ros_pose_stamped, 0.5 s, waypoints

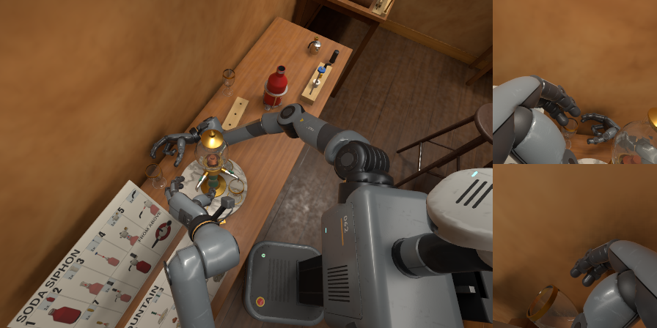R 642 -337 111, 26 95 -17, 97 -26 0, 77, tips 17 0 124, 28 94 125, 6 94 124, -13 40 67. L 474 -146 372, -11 -74 -67, -99 13 2, 66, tips 17 -5 124, 27 -88 125, 6 -88 124, -13 -40 67. Base. Camera 385 84 1012, -5 -44 -90, -99 -10 10
right_pose: {position: {x: 0.6421, y: -0.3374, z: 0.1109}, orientation: {x: -0.607, y: -0.465, z: -0.512, w: 0.392}}
right_gripper: {position: 0.0774}
right_thumb: {thumb_x: 0.0171, thumb_y: 0.0000, thumb_z: 0.1236}
right_index: {index_x: 0.0279, index_y: 0.0940, index_z: 0.1247}
right_middle: {middle_x: 0.0056, middle_y: 0.0938, middle_z: 0.1245}
right_ring: {ring_x: -0.0131, ring_y: 0.0402, ring_z: 0.0672}
left_pose: {position: {x: 0.4737, y: -0.1461, z: 0.3717}, orientation: {x: 0.606, y: -0.683, z: 0.262, w: 0.312}}
left_gripper: {position: 0.0662}
left_thumb: {thumb_x: 0.0166, thumb_y: -0.0052, thumb_z: 0.1236}
left_index: {index_x: 0.0273, index_y: -0.0879, index_z: 0.1247}
left_middle: {middle_x: 0.0056, middle_y: -0.0878, middle_z: 0.1245}
left_ring: {ring_x: -0.0131, ring_y: -0.0403, ring_z: 0.0668}
base: {forward: 0.0000, left: 0.0000, turn_left: 0.000}

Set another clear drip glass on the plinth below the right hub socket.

right_pose: {position: {x: 0.6689, y: -0.2855, z: 0.1005}, orientation: {x: -0.608, y: -0.465, z: -0.511, w: 0.391}}
right_gripper: {position: 0.0537}
right_thumb: {thumb_x: 0.0171, thumb_y: 0.0158, thumb_z: 0.1235}
right_index: {index_x: 0.0269, index_y: 0.0830, index_z: 0.1248}
right_middle: {middle_x: 0.0056, middle_y: 0.0814, middle_z: 0.1237}
right_ring: {ring_x: -0.0131, ring_y: 0.0402, ring_z: 0.0646}
left_pose: {position: {x: 0.4747, y: -0.1448, z: 0.3706}, orientation: {x: 0.605, y: -0.682, z: 0.264, w: 0.315}}
left_gripper: {position: 0.0671}
left_thumb: {thumb_x: 0.0166, thumb_y: -0.0052, thumb_z: 0.1237}
left_index: {index_x: 0.0276, index_y: -0.0874, index_z: 0.1246}
left_middle: {middle_x: 0.0056, middle_y: -0.0880, middle_z: 0.1245}
left_ring: {ring_x: -0.0132, ring_y: -0.0403, ring_z: 0.0669}
base: {forward: -0.0001, left: 0.0000, turn_left: 0.000}
